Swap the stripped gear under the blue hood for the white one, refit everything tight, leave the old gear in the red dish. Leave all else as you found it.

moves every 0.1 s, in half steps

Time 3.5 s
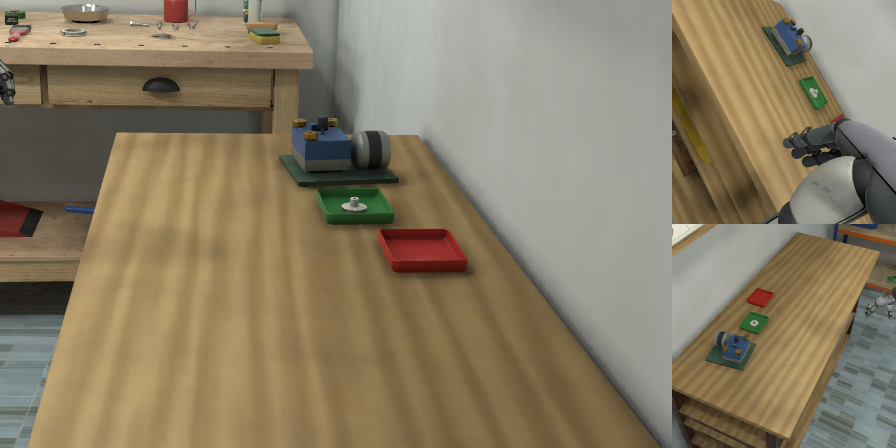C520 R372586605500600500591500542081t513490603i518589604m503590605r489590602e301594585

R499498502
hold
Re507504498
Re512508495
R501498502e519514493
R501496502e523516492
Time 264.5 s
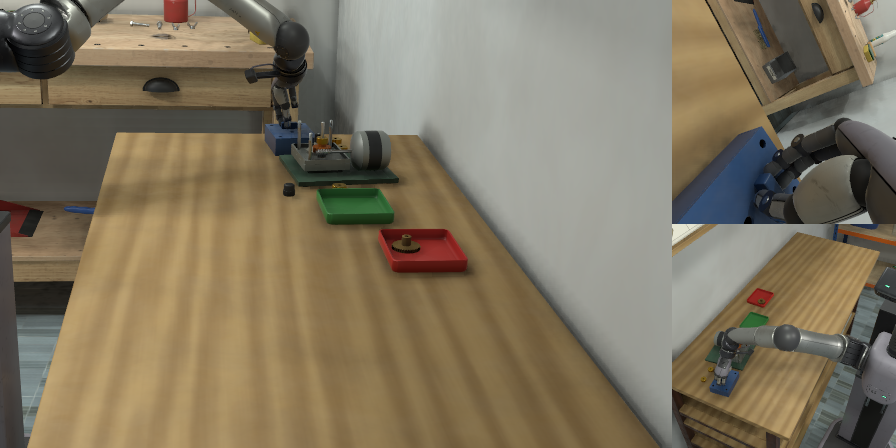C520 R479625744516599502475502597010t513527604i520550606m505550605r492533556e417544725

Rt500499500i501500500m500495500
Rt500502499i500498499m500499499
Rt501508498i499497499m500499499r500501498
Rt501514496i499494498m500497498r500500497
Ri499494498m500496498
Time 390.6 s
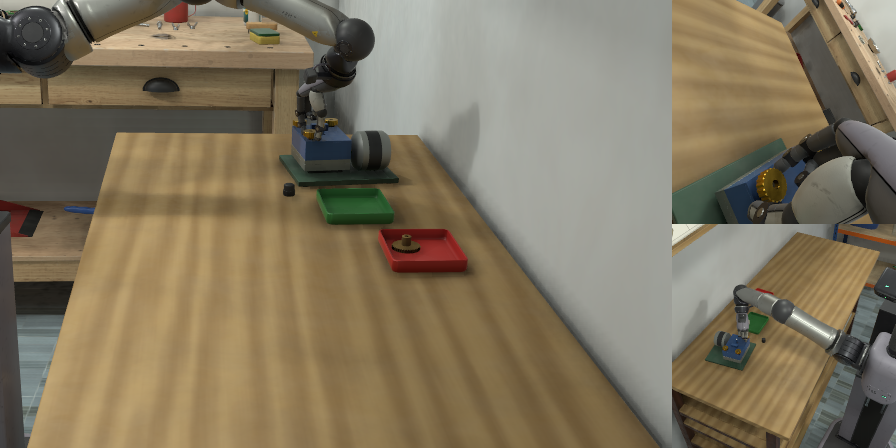C520 R492615688500600500436500577018t513518604i513561606m505537562r492534555e440551692

R498498501
hold
hold
Ri500498500
Rt500505500i500494500
R498498501500502500500
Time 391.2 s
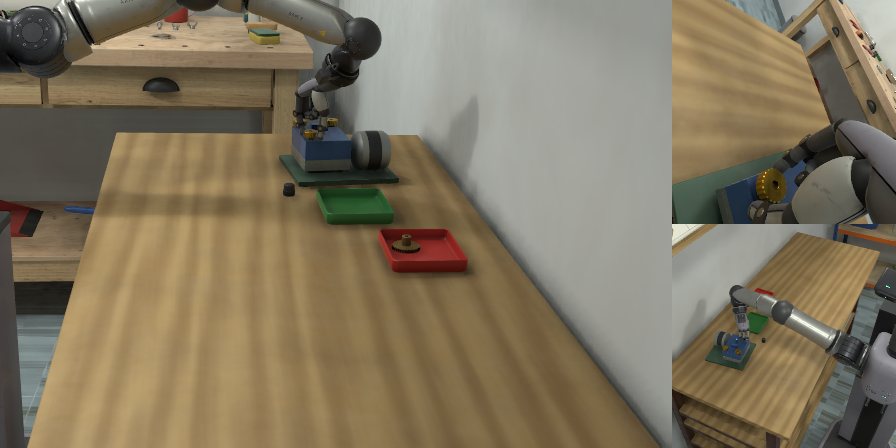C520 R492615688500600500429500570017t513519604i513559606m505537562r492534555e442553691

R498498501500508500500i500494500
R498498501500516500500t500504500i500499499
R498498499500536500500t500502500i500495499
R498498499500558500500t501507498i501490497m500499499r500500499
R498498501500590500500t502511497i502485496m500500497r500500497
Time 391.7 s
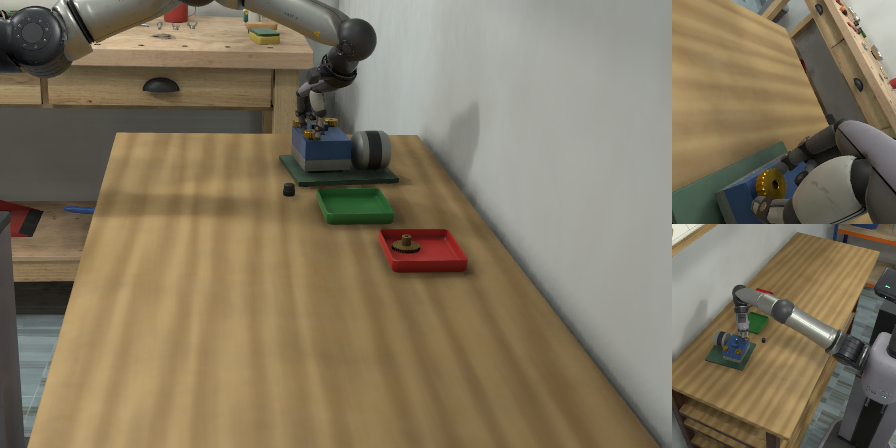C520 R492615688500600500444500583011t512523604i513556606m505537562r492534555e440550691

R498498501500616500500t502512497
R498498499500634500500i502486496m500500497e453438538
R498498499501640498500m500500497r500500498
R498498499500640500500r500500498
R498498499500640500500m500500497r500500498e435460570
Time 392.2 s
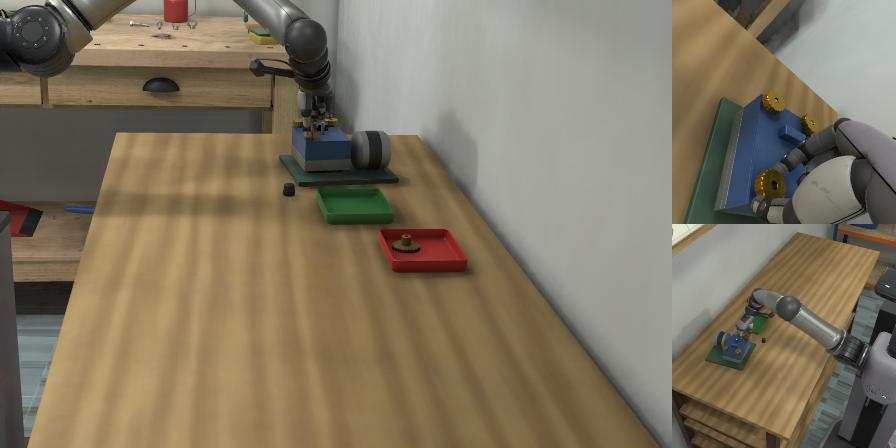C520 R492615689500600500536500593011t513523604i513554605m505537557r492534551e430537699

R498498499500640500500
R498498499498640499500t501513496m500500498r500500498
R496498499498636499500m500500498e429506589
R496498499500632500500
R496498499500620500500m500501498r500501498
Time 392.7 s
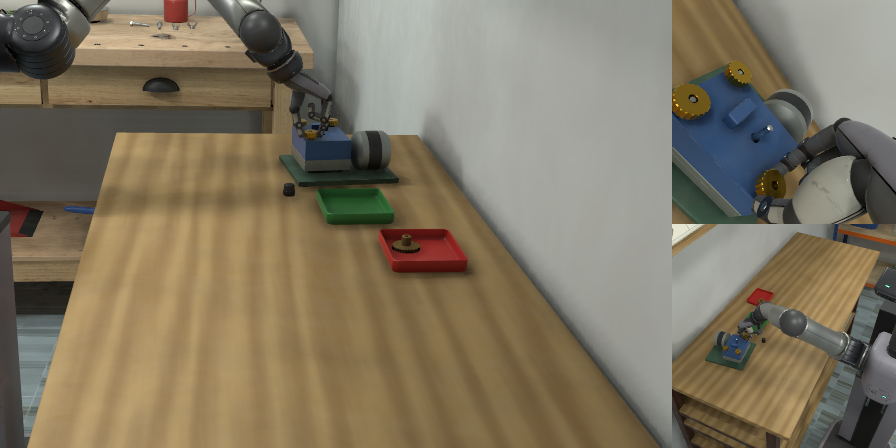C520 R492615689499600500599501515010t512523604i513555606m506537554r492534549e415535718

R498498499501608498500e456560583
R498498499499598498500
R498498499498596499500
R498498499500600500500t502511497r500501499
R498498499500606500500e504642549
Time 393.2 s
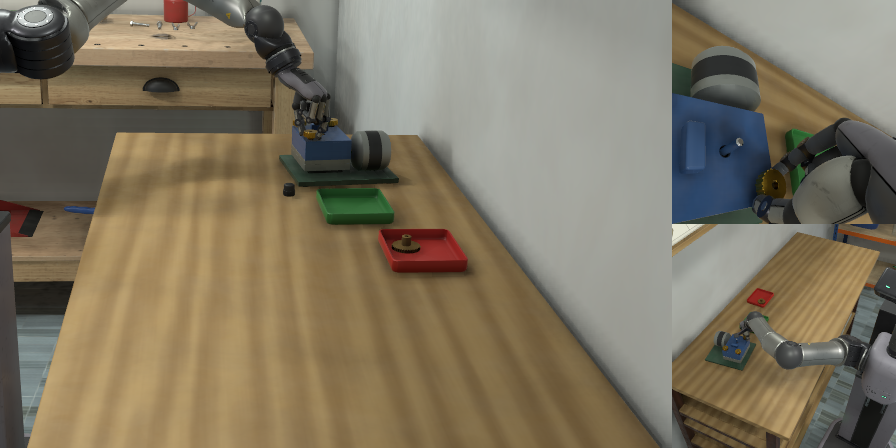C520 R492615689500600501581501442011t512524604i513555606m506538552r492535547e408554736

R498498499500620500500
R498498499500632500500
R498498499500640500500e576572464
R498498499499642498500
R498498501498644499500
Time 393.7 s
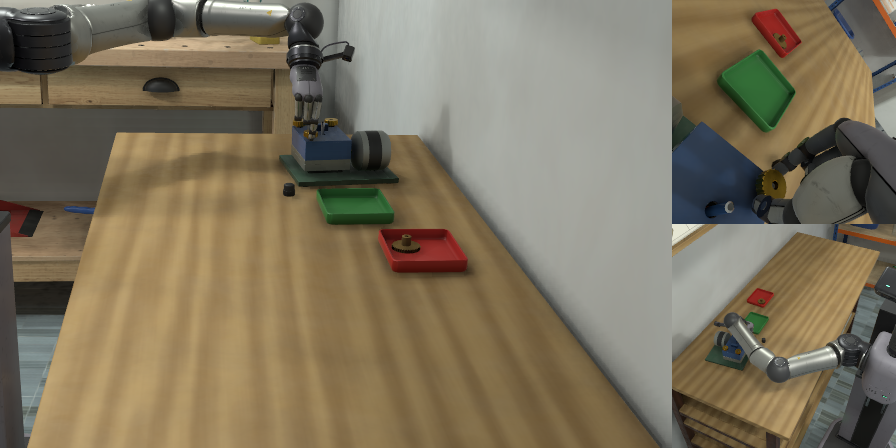C520 R492615689500600501498501400011t512524604i513555606m506538552r492536546e419575734

R496498501500632500500
R496498499500590500500
R496498501502544501500
R498498501
R498498501
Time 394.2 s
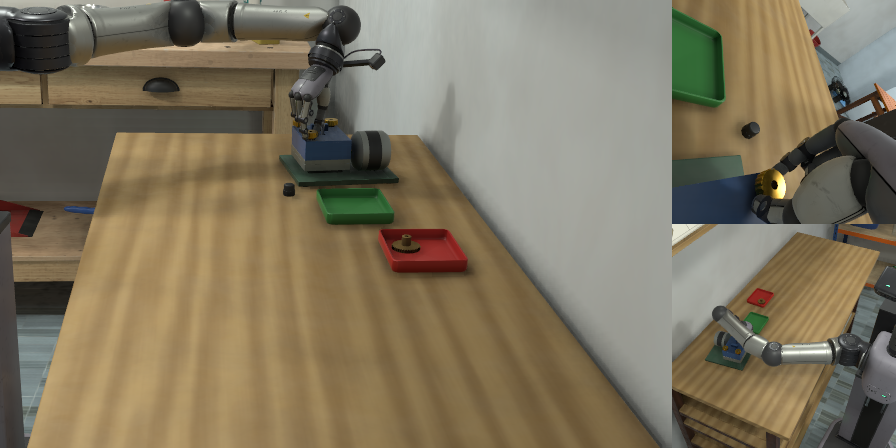C520 R492615689500600500440500420011t513523604i513555606m506538552r492536546e431574723

hold
Rt501508498i501490497
R498498501500494500500t500502499i500497499
R498498501500478500500t500499500i500501500
R498498501501440498500t500498500i500502500
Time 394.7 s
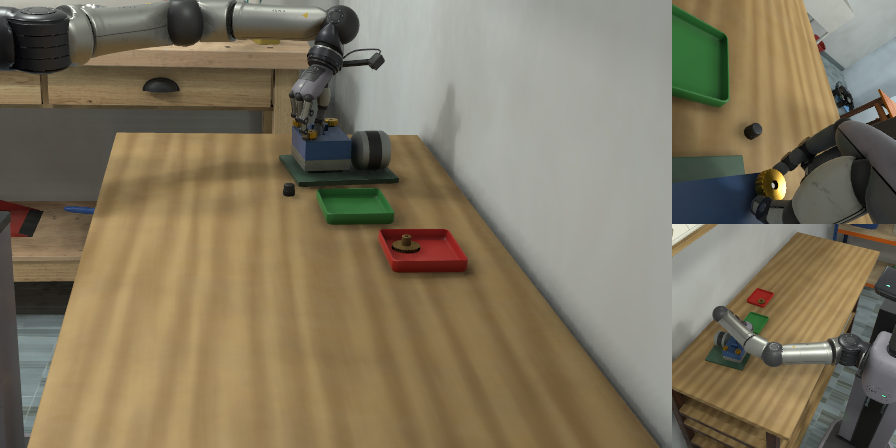C520 R492615689500600500447500415013t513522604i512557606m506538552r492536546e430574724

R498498501501402498500t500497500i500503500
R498498501500376500500t500496500i501503500e412490572
R496498499498366499500t500497500i501502500
R499498498498364499500t500499500e420452545
R497496497499366498500i500501500m500499504r500499503
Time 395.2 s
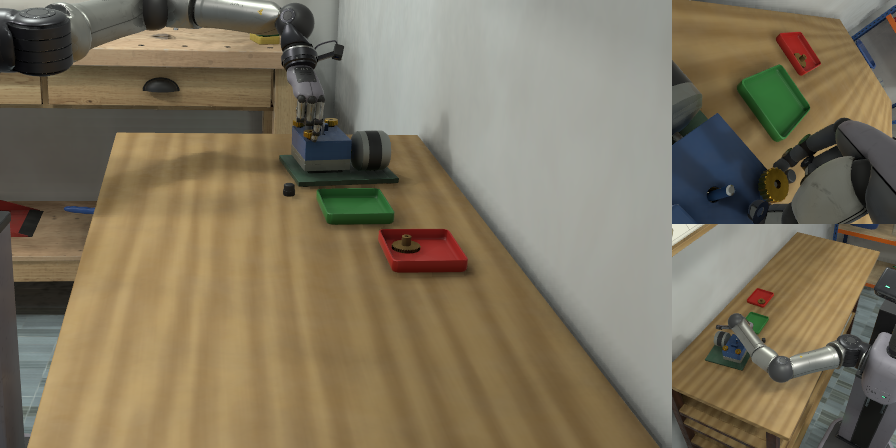C520 R492615689499600502536502407018t513519604i513560606m506538552r492536546e414570737

R497496497499374498500m500498506r500499504e457392496
R497496497497384497500m500499507r500500506
R497496497497394497500t500499501m500500505r500499505
R497498497499400498500m500500504r500499504
R497498497498404499500r500499503e533344336
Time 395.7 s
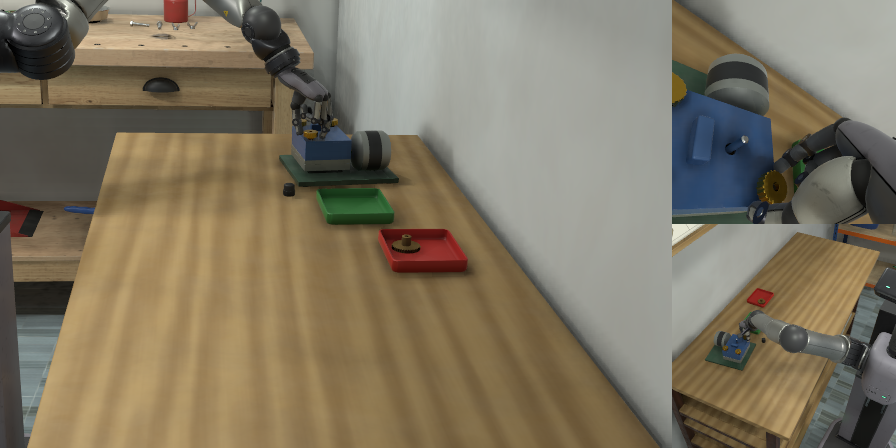C520 R492615689500600501594500466019t513518605i513561606m506536561r492534554e410539727

R497500495498404499500e538378317
R497500497498402499500e537432357
R498500499498398499500e539482420
R499500502499388498500e547526483
R499498504499376498500e560552508
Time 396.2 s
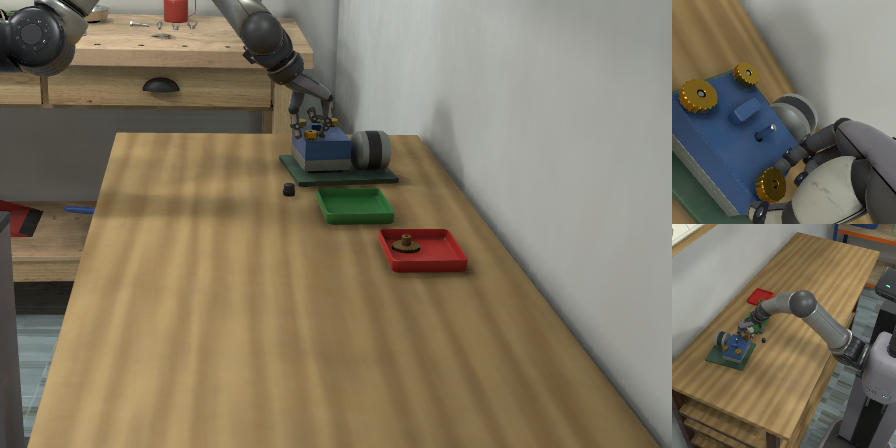C520 R492615689500600500591500541019t513518605i513561606m506536562r492534555e417525701

R499498502501368498500e570564502
R498498499500364500500e574566483
R497498497500364500500e573568472
R494498498499364502500e568570468
R496498499499366502500
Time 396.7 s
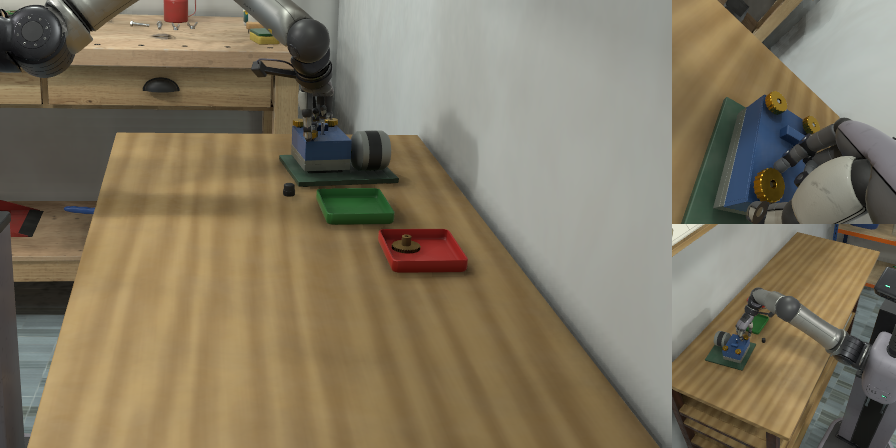C520 R492615689500600499511500599019t513518605i513561606m506536562r492534555e432539698

R496500501499366502500
R496500501502366501500e547568462
R496498501502372501500
R498498499500412500500
R498498501500456500500
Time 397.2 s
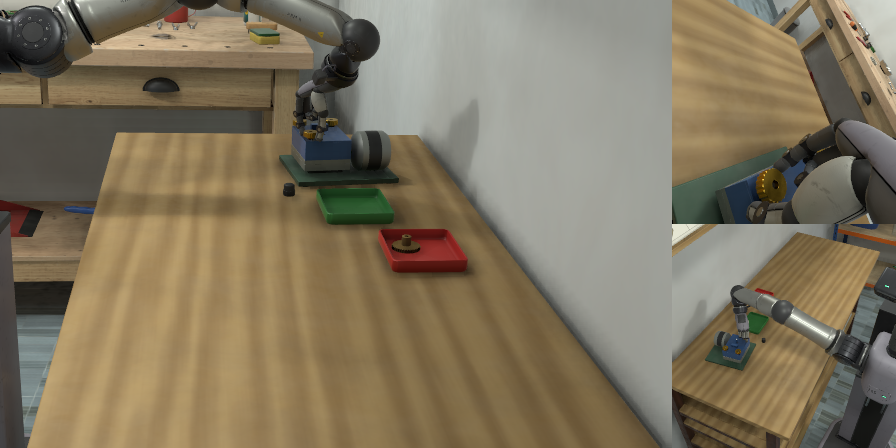C520 R492615688500600500430500572019t513518605i513561606m506536562r492534555e441552691

R498498501
hold
hold
Rt500506500i500495500
R498498501500502500500t500507500i500494500
R498498501500508500500t500507500i500494500
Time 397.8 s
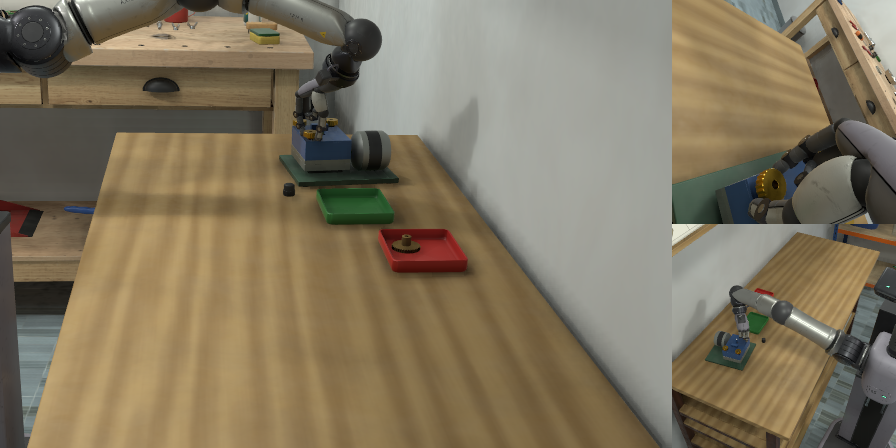C520 R492615689500600500429500570013t513521605i513558606m506536562r492534555e442553691

R498498499500516500500t500504499i500497499
R498498499500536500500t501508498i501492498m500500499r500500499
R498498501500558500500t501513496i501488496m500500497r500500497
R498498501500590500500i501487496
R498498501501618498500t502514496i502486496m500500497
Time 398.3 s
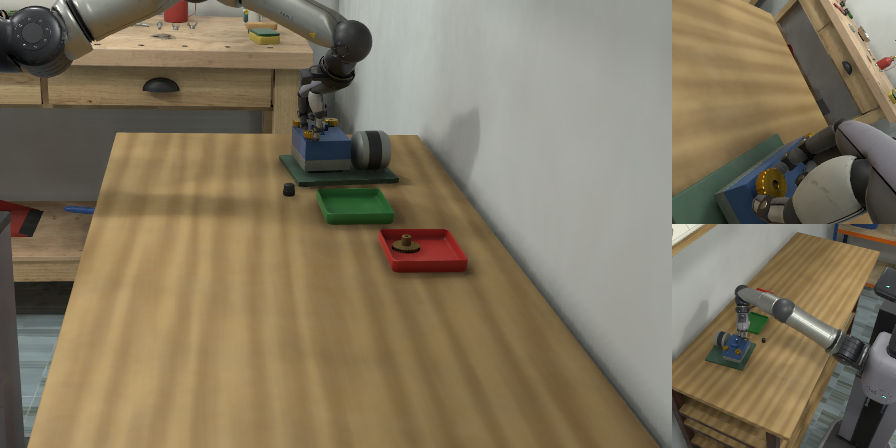C520 R492615689499600500455500589010t512524605i513556605m506536559r492534553e439548692

R498496501500634500500i502487496m500500497r500500498
R498496501500640500500r500500498e445440550
R498496501500640500500m500500497r500500498
R498496501498640499500
R498496501498640499500m500500497r500500498e428472579
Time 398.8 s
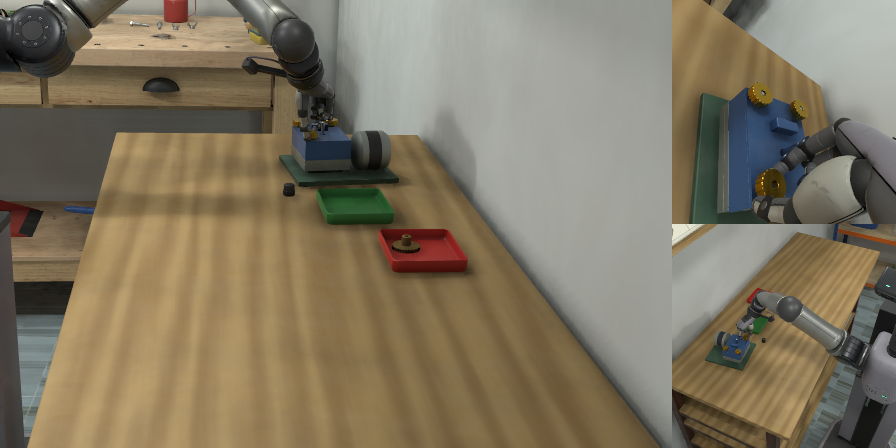C520 R492615689500600500555500583010t512523605i513555605m506536555r492534550e428535702

R498498499500640500500
R498498499500636500500
R498496499500630500500t503514496m500501499r500501498e436522589
R498496499498620499500
R498496499499608498500
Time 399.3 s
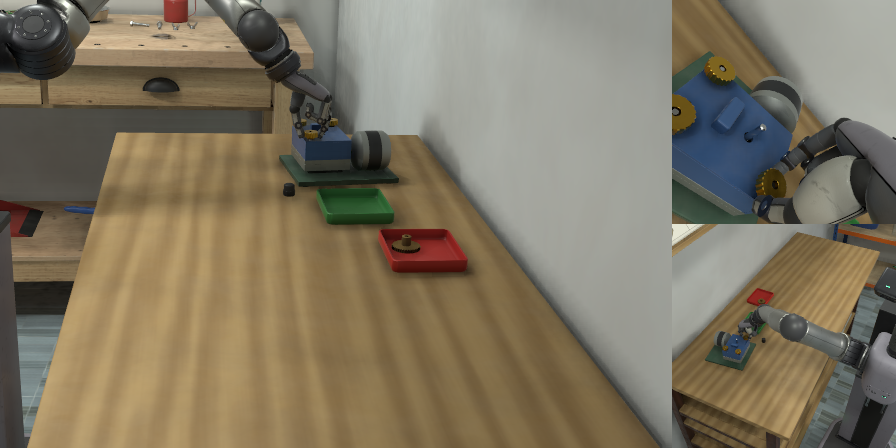C520 R492615689499600500600501497010t512524605i513555605m506537553r492535548e413537721

R498496501499598498500e465588588
R498496501501598498500r500501499
R498498499501602498500
R498496499501608498500e505640547
R498496499500620500500
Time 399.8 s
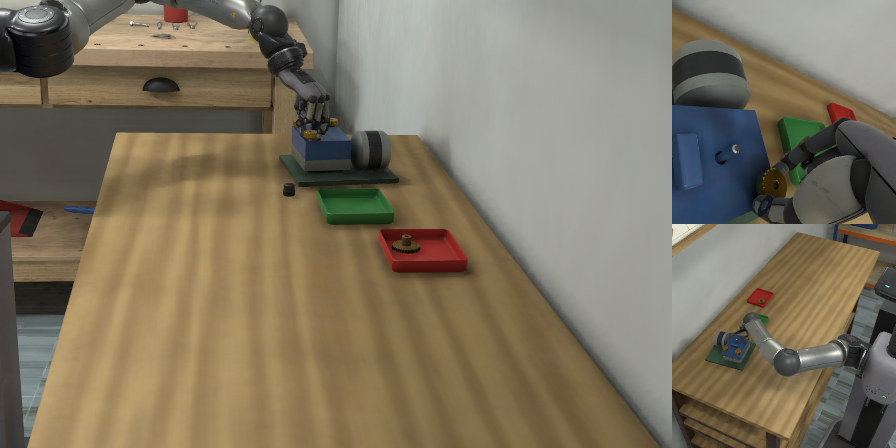C520 R492615689500600500571500429010t512524604i513556605m506537553r492536546e409560738

R498496499500632500500
R498498499500640500500e573576466
R498496499499642498500
R498496499501642498500
R498496499500632500500
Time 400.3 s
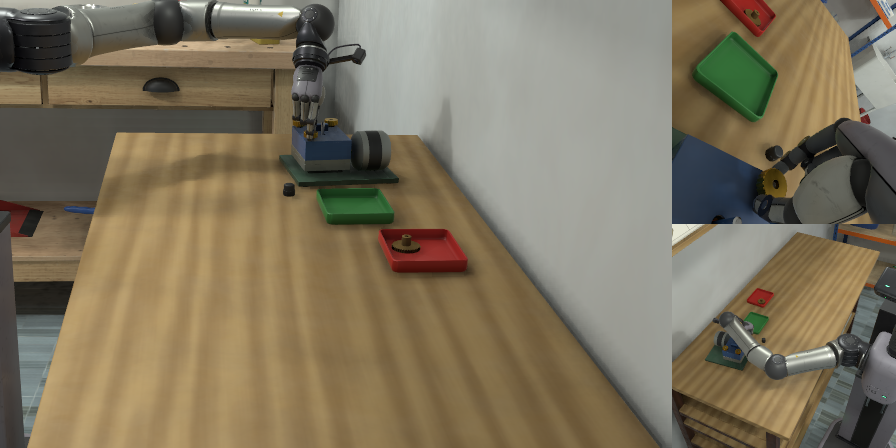C520 R492615689501600500476500403010t512524604i513556605m506537553r492536546e423576731

R496496499500590500500
hold
R496496501502514501500t504513496
hold
hold
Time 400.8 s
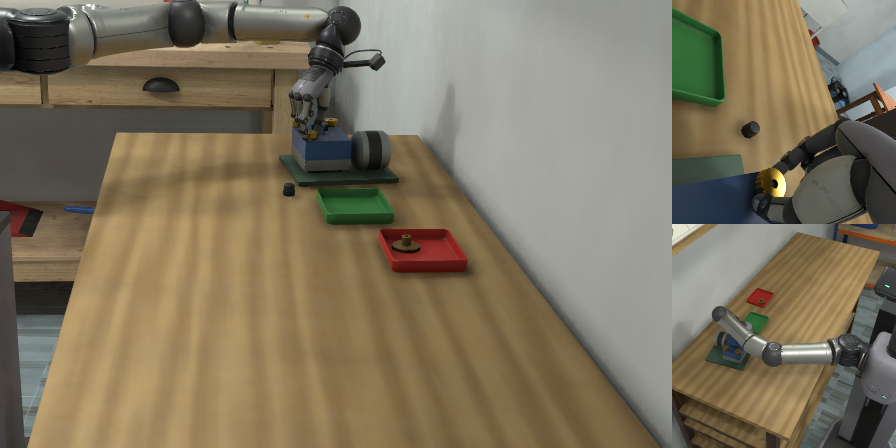C520 R492615689500600499440499420010t513524604i513556605m506537553r492536546e431575723

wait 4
R498494499
hold
hold
R498496499501498498500i501487497
R496496499501494498500t501506499i500494499
R496494499500482500500t500499500i501500500
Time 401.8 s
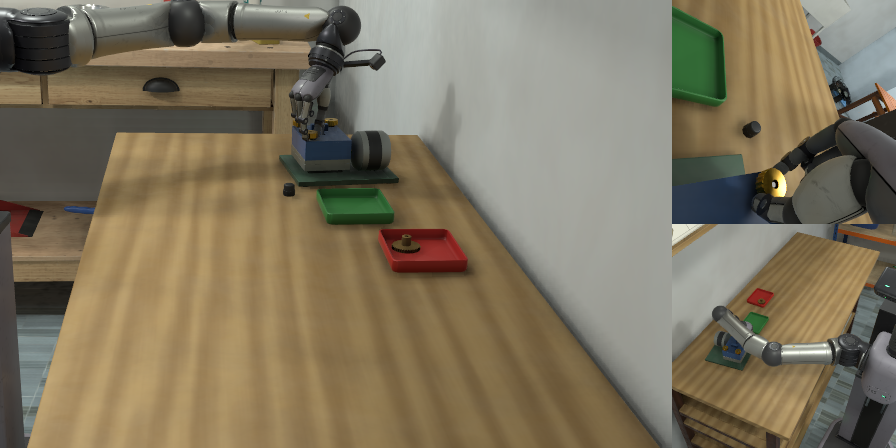C520 R492615689500600500441500419011t513524604i512556606m506537553r492536546e431574723

R498496499500446500500t500498500i501501500
R498496499500406500500t500498500i500503500
R496498501500376500500t500497500i500503500
R496496501500366500500e410478565
R496498499498364499500t500497500m500499504r500499503
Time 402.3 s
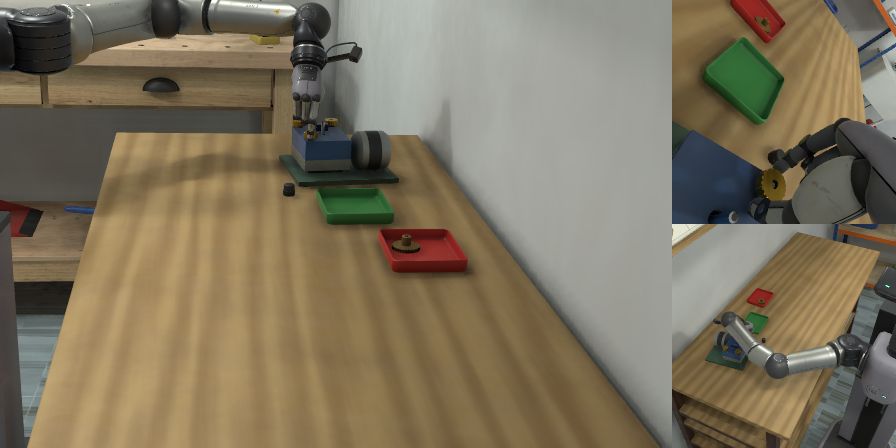C520 R492615689500600501504501400016t513520605i513560606m506537553r492536546e418572735

R499498498499366498500m500500505r500499504
R497498497499372498500m500500506r500500506
R497496497499380498500m500500505r500499505e479356460
R497496497499390498500m500500504r500499504
R497498497496398499500r500499503
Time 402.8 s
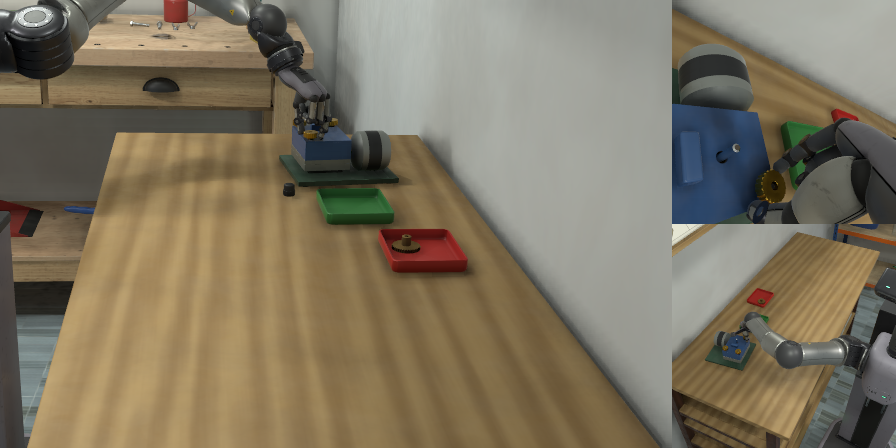C520 R492615689500600502584501446018t513518605i513560606m506537561r492534553e409547732

R497500497496404499500m500500502e531344334
R497500497498404499500e538374313
R497500497500402500500e538426346
R498500499500398500500i499500500e539480413
R499500502499388498500e546524478
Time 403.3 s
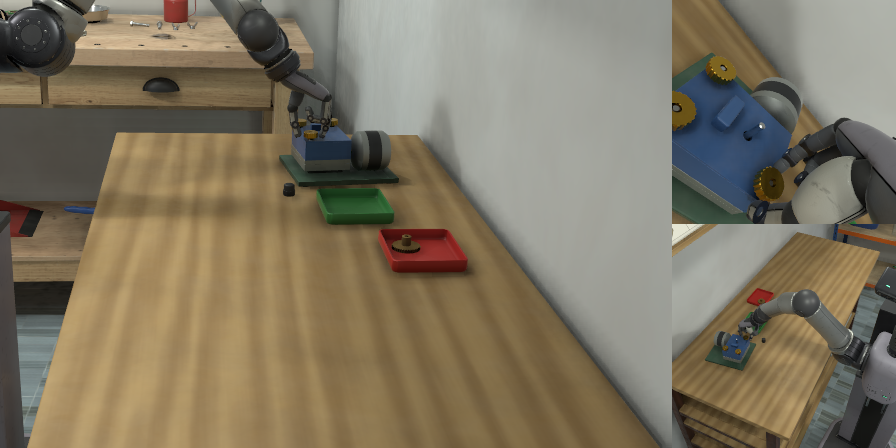C520 R492615688499600501599501516018t513518605i513560606m506537562r492534555e415524700

R499498504499376498500e559552512
R499496502501368498500e570566511
R498496499500364500500e575572493
R497498497500364500500e572570476
R494500498500364500500
